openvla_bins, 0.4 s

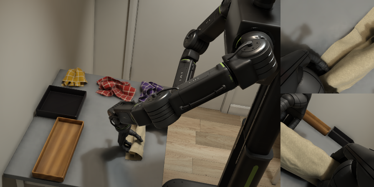R 2 139 1557, -39 76 51, -92 -37 -14, 11, tips 13 24 104, 18 49 105, 4 47 105, -11 46 102, -24 44 91. L -17 205 1452, 73 53 44, 69 -50 -52, 38, tips 12 -14 104, 18 -65 105, 3 -65 105, -10 -65 102, -24 -67 92. Base. Camera 1111, 11 -77 -63

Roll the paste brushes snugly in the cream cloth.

128 128 128 128 128 128 1 128 128 128 128 128 128 128 128 128 128 128 128 128 128 128 126 125 127 130 115 144 170 128 132 128 128 123 128 128 124 128 128 124 128 129 125 128 128 128 128
